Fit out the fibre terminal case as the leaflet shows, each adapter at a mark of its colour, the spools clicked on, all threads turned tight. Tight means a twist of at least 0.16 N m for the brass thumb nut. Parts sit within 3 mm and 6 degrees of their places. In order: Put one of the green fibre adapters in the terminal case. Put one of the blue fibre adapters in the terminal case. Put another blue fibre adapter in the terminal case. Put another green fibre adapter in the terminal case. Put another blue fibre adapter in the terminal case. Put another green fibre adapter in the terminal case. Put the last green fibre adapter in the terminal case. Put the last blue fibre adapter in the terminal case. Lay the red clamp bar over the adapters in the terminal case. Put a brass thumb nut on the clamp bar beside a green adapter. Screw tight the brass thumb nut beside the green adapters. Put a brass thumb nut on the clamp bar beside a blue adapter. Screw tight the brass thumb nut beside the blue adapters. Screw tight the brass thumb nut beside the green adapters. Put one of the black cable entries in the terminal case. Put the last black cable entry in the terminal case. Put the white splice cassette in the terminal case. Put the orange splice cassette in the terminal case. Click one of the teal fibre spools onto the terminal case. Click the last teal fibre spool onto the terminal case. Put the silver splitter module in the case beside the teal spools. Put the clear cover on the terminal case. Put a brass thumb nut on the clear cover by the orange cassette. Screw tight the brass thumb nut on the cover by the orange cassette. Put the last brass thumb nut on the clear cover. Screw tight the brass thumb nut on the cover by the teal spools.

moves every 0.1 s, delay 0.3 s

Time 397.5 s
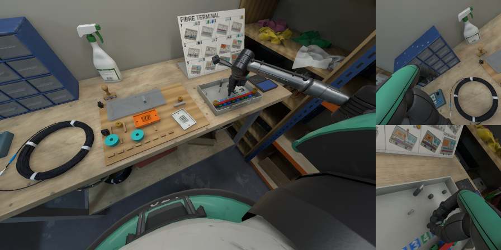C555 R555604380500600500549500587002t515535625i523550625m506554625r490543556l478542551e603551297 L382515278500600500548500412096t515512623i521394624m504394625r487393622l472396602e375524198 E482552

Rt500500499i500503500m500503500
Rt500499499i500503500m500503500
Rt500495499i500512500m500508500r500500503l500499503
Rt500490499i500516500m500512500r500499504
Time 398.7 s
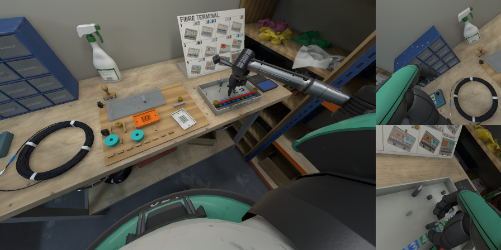C555 R555603381500600500549500587030t515523624i523569625m507569626r490542564l478540557e603550296 L382515278500600500548500412096t515512623i521394624m504394625r487393622l472396602e375524198 E482552

R500481500l500500501
R500491500
hold
hold
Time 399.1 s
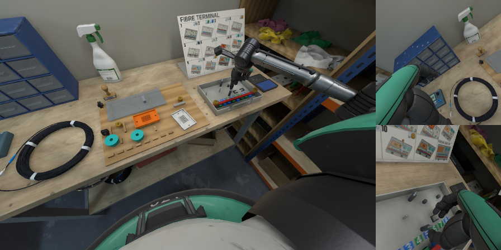C555 R555596381500600500549500587030t515524624i523570626m507570626r490541566l479540559e603549297 L382515278500600500548500412096t515512623i521394624m504394625r487393622l472396602e375524198 E482552

hold
R496500496500492500500t500495501i500505500m500505500
R492500492500484500500t500495501
R491500490500480500500t500496500
R492500490500480500500
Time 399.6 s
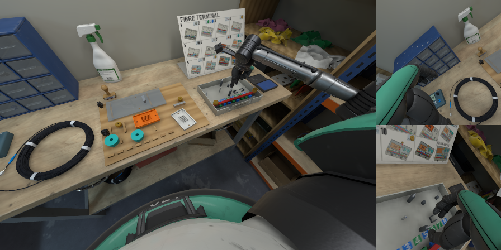C555 R555593381500600500549500587030t515524624i523570626m507570626r490541566l478540559e603548297 L382515278500600500548500412096t515512623i521394624m504394625r487393622l472396602e375524198 E482552

R492500491501480500500
R491500490500480501500
R491500490500480501500
R492500491500480501500
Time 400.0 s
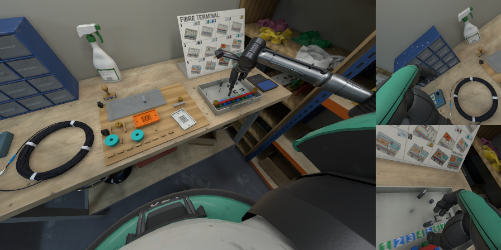C555 R552594377501600500526500597040t515520625i523574626m507574626r490541566l478540559e607546293 L382515278500600500548500412096t515512623i521394624m504394625r487393622l472396602e375524198 E482552

R491501491500480501500
R491500491500480501500
R491500491500480500500
R492500491500480500500
